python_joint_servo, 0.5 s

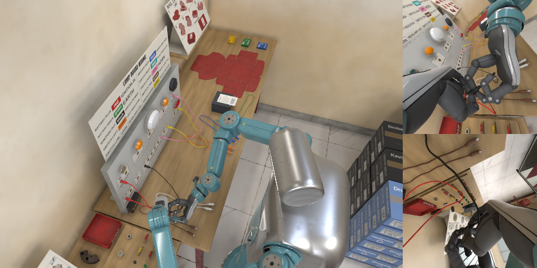R joints 84 22 -107 112 1 -35 -46, 486 95 213, 87 49 4, -33 63 -70, 0, tips 18 35 106, 19 56 109, 7 43 64. L joints 64 36 -54 103 70 -73 -5, 494 95 202, 1 0 -100, -50 87 -1, 2, tips 18 -34 106, 19 -57 107, 7 -45 63. Torso joints 355. Base. Camera 191 532 1329, 20 -61 -77, -95 -32 0
right.servo_j([1.467, 0.376, -1.860, 1.948, 0.018, -0.619, -0.807])
right.gripper.move(0.000)
right.move_thumb(0.018, 0.035, 0.106)
right.move_index(0.019, 0.056, 0.109)
right.move_middle(0.007, 0.043, 0.064)
left.servo_j([1.112, 0.623, -0.951, 1.801, 1.228, -1.265, -0.080])
left.gripper.move(0.002)
left.move_thumb(0.018, -0.034, 0.106)
left.move_index(0.019, -0.057, 0.107)
left.move_middle(0.007, -0.045, 0.063)
torso.move(0.355)
base.move(0.000, 0.000, 0.000)

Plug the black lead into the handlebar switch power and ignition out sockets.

right.servo_j([1.467, 0.377, -1.859, 1.949, 0.018, -0.620, -0.808])
right.move_thumb(0.020, 0.053, 0.096)
right.move_index(0.023, 0.037, 0.095)
right.move_middle(0.007, 0.044, 0.063)
left.servo_j([1.111, 0.624, -0.951, 1.802, 1.228, -1.265, -0.081])
left.gripper.move(0.013)
left.move_thumb(0.017, -0.026, 0.108)
left.move_index(0.018, -0.066, 0.107)
left.move_middle(0.007, -0.043, 0.070)
